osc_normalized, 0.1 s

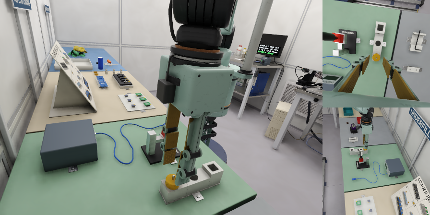R 706 654 105, 0 -1 -100, 1 100 -1, 56. Camera 897 906 394, -43 -80 -42, -90 43 10

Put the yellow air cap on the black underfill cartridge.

[-0.001, 0.001, 0.000, 0.000, 0.000, 0.000, 0.37]
